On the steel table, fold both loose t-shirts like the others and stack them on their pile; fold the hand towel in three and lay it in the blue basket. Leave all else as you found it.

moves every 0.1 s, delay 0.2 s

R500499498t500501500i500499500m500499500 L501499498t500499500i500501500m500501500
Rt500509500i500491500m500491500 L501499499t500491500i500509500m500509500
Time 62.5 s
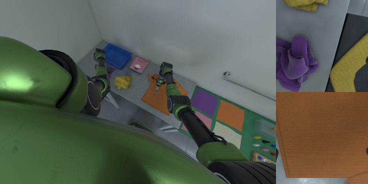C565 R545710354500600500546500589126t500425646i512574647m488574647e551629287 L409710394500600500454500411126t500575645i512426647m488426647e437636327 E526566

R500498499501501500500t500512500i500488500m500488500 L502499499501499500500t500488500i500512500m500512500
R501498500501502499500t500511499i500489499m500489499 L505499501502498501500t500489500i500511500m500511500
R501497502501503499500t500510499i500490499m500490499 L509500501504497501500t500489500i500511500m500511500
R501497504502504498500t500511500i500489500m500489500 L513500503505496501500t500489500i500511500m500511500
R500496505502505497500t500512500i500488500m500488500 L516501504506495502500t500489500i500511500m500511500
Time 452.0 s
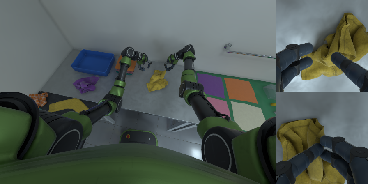C561 R567676404486599502593514466000t500493646i512506648m488503648e569619313 L518661393531595508591468528026t500522645i512479647m488479647e459639305 E505562

L523514496491488506500
L519512497492490505500
L512509498494493504500
L507505498496496502500
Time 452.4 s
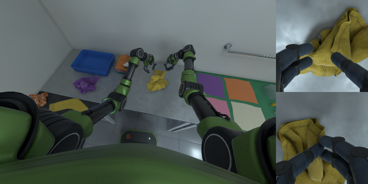C561 R567676404486599502593514466000t500493646i512506648m488503648e569619313 L527666392523597500587479544026t500522645i512479647m488479647e465636307 E505562

L503503498
L501501498500499500500
hold
L499499499
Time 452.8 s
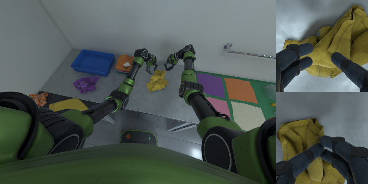C561 R567676404486599502593514466000t500493646i512506648m488503648e569619313 L530668391521598497585484550026t500522645i512479647m488479647e466635307 E505562

hold
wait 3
L498499499
hold
hold
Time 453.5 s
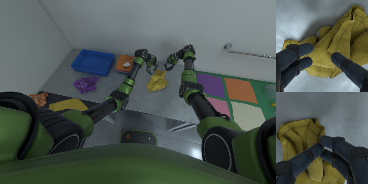C561 R567676404486599502593514466000t500493646i512506648m488503648e569619313 L530668391521598497585483550026t500522645i512479647m488479647e466635307 E505562

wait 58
L500499499501499500500
L502499499502498499500
L504500498504497498500
L506500498506495497500
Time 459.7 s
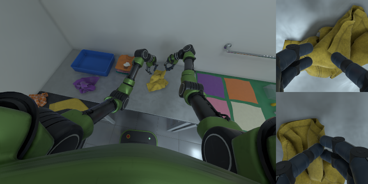C561 R567676404486599502593514466000t500493646i512506648m488503648e569619313 L530668391521598498585483550026t500522645i512479647m488479647e466635307 E505562

L508501498508494496500
L509502498510492495500
L510504498511492494500
L509506499511491494500
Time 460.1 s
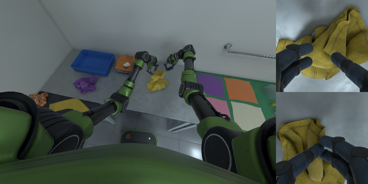C561 R567676404486599502593514466000t500493646i512506648m488503648e569619313 L532669391524597506581476554026t500522645i512479647m488479647e466639302 E505562

L508507500511492494500
L507509500510492495500
L506512500507495496500
L505515501504497498500
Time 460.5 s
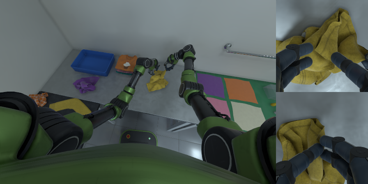C561 R567676404486599502593514466000t500493646i512506648m488503648e569619313 L536671392530593521573464558026t500522645i512479647m488479647e464643295 E505562

L503514501
L502511501
hold
hold
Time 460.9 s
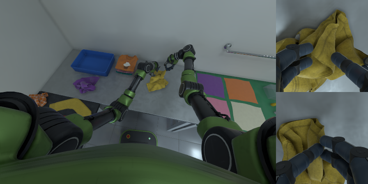C561 R567676404486599502593514466000t500493646i512506648m488503648e569619313 L538676392531591526570459558026t500522645i512479647m488479647e464644293 E505562

hold
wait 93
L499501499499500501500
L500502499498500502500
L501503500496500504500
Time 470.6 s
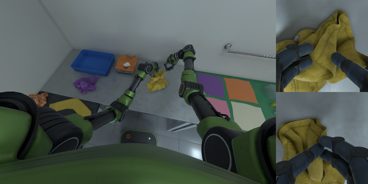C561 R567676404486599502593514466000t500494646i512505648m488503648e569619313 L538677393531591526570459558026t500522645i512479647m488479647e464644293 E505562

L502504501495500506500
L503504503494500507500
L504503503494500508500
L503501502494500506500
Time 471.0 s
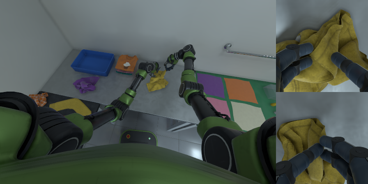C561 R567676404486599502593514466000t500494646i512505648m488503648e569619313 L538679393526594522572466560026t500522645i512479647m488479647e467642297 E505562

L502500502496500505500
hold
hold
hold
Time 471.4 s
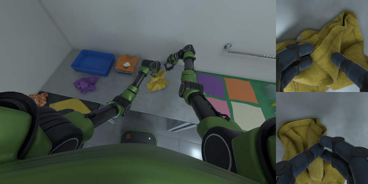C561 R567676404486599502593514466000t500494646i512505648m488503648e569619313 L539679394519597516574475562026t500522645i512479647m488479647e470638300 E505562

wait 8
L499499499499500500500
L500500499497500503500
L501501500495501506500
L502502500492502510500
